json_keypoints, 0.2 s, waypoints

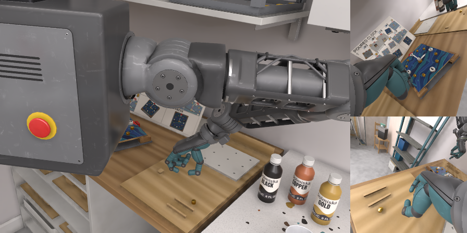R 259 -273 962, -14 2 -99, 9 100 0, 14, tips 17 26 107, 17 67 108, 6 43 74, -10 40 66. L 539 186 1035, 1 0 -100, -39 92 0, 0, tips 21 -44 80, 18 -48 125, 7 -44 74, -10 -40 66. Base. Camera -474 -300 1522, 89 8 -45, 12 -99 6
{"right": {"points": [276.3, -275.5, 1081.3, 258.0, -290.3, 962.4, 261.0, -256.5, 962.6], "thumb": [17.4, 26.5, 106.7], "index": [17.2, 67.4, 107.7], "middle": [6.2, 43.3, 74.2], "ring": [-10.0, 40.5, 65.7]}, "left": {"points": [538.2, 185.7, 1154.6, 535.2, 194.9, 1034.6, 542.9, 176.5, 1034.7], "thumb": [20.9, -44.2, 80.2], "index": [17.7, -47.6, 124.5], "middle": [6.6, -43.8, 74.4], "ring": [-9.7, -40.3, 66.2]}, "base": [0.0, 0.0, 0.000]}

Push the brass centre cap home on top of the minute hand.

{"right": {"points": [251.0, -306.8, 1067.5, 232.2, -322.5, 948.8, 233.4, -288.7, 948.9], "thumb": [17.3, 26.7, 106.7], "index": [17.2, 67.4, 107.6], "middle": [6.2, 43.4, 74.4], "ring": [-10.0, 40.6, 65.2]}, "left": {"points": [538.3, 185.7, 1154.7, 535.3, 195.0, 1034.7, 543.0, 176.6, 1034.7], "thumb": [20.9, -44.3, 80.0], "index": [17.4, -48.0, 124.3], "middle": [6.7, -43.8, 74.4], "ring": [-9.9, -39.8, 67.0]}, "base": [0.0, -0.1, 0.000]}
